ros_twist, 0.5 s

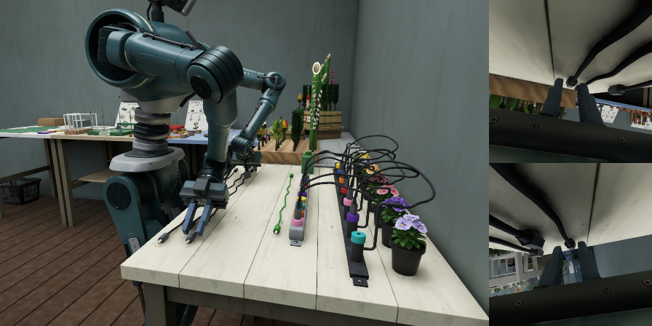R 258 -309 23, 0 -81 -59, 100 0 -1, 23. L 257 293 22, 0 81 -59, -100 0 0, 23. Base. Camera 527 -896 322, -24 95 -22, 97 24 0

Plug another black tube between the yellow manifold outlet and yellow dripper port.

right_twist: {linear: {x: 0.001, y: -0.016, z: -0.011}, angular: {x: 0.00, y: 0.00, z: 0.00}}
right_gripper: {position: 0.023}
left_twist: {linear: {x: 0.000, y: 0.016, z: -0.011}, angular: {x: 0.00, y: 0.00, z: 0.00}}
left_gripper: {position: 0.023}
cmd_vel: {linear: {x: 0.000, y: 0.000}, angular: {z: 0.000}}
